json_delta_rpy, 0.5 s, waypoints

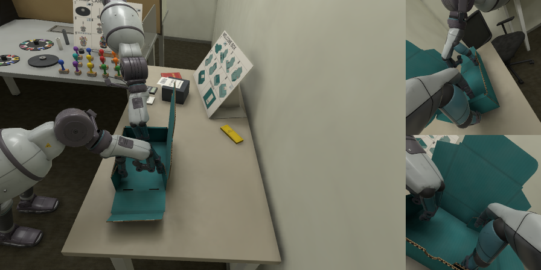R 748 -197 798, 13 1 -99, 99 10 13, 63, tips 22 1 154, 22 114 155, 8 54 88. L 718 -27 785, 12 -2 -99, -26 97 -5, 20, tips 21 -29 154, 23 -85 155, 8 -55 93. Base. Camera 872 -649 1384, 9 74 -67, 99 -2 11

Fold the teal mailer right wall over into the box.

{"right": {"position": {"x": -2.0, "y": 0.1, "z": -1.1}, "rotation": {"roll": 0.0, "pitch": 0.1, "yaw": 0.0}, "thumb": {"thumb_x": 0.1, "thumb_y": 0.4, "thumb_z": 0.0}, "index": {"index_x": 0.0, "index_y": 0.9, "index_z": 0.0}, "middle": {"middle_x": 0.0, "middle_y": 0.0, "middle_z": -4.5}}, "left": {"position": {"x": -2.0, "y": 1.1, "z": 0.0}, "rotation": {"roll": 0.4, "pitch": 0.3, "yaw": 0.1}, "grip": 0.04, "thumb": {"thumb_x": 0.0, "thumb_y": -3.1, "thumb_z": -0.5}, "index": {"index_x": 0.0, "index_y": -0.4, "index_z": -0.1}, "middle": {"middle_x": 0.0, "middle_y": 0.7, "middle_z": -0.9}}, "base": {"forward": -0.3, "left": -0.4, "turn_left": 0.0}}
